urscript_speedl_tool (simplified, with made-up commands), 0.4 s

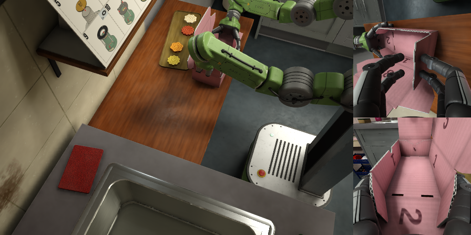R 196 980 955, -34 30 -89, -93 0 36, 126, tips 19 -72 148, 18 70 146, -18 67 146, -18 -66 146. L 124 879 792, 17 83 53, -35 55 -75, 30, tips 18 23 146, 18 -23 147, -18 -23 146, -18 23 146. Base. Camera 1831, 0 85 53, 100 0 0

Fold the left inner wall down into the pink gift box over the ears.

right: speedl(in_tool([0.001, -0.001, 0.001, 0.00, -0.01, 0.00]), a=5)
right: rq_move(30)
right: set_thumb([0.000, 0.000, 0.000])
right: set_index([0.000, 0.000, 0.000])
right: set_middle([0.000, 0.000, 0.000])
right: set_ring([0.000, 0.000, 0.000])
left: speedl(in_tool([-0.001, -0.017, -0.007, 1.47, -0.02, -0.07]), a=5)
left: rq_move(199)
left: set_thumb([0.000, -0.006, 0.003])
left: set_index([0.000, 0.000, 0.000])
left: set_middle([0.000, 0.000, 0.000])
left: set_ring([0.000, 0.004, 0.001])
set_base([0.000, 0.000, 0.000])
